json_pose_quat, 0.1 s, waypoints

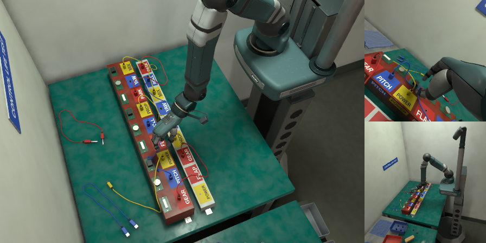R 519 146 161, 19 16 -97, 97 12 21, 14, tips 16 26 124, 15 68 125, 7 43 74. Base. Camera 689 729 1226, -21 -51 -83, -92 38 0
{"arm": {"position": [0.519, 0.146, 0.161], "rotation": [0.018, 0.652, 0.748, 0.122], "gripper": 0.014, "thumb": [0.016, 0.026, 0.124], "index": [0.015, 0.068, 0.125], "middle": [0.007, 0.043, 0.074]}, "base": [0.000, 0.000, 0.000]}

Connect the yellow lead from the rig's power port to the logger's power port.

{"arm": {"position": [0.540, 0.146, 0.171], "rotation": [0.016, 0.651, 0.749, 0.123], "gripper": 0.015, "thumb": [0.016, 0.025, 0.124], "middle": [0.007, 0.043, 0.075]}, "base": [0.001, 0.000, 0.000]}
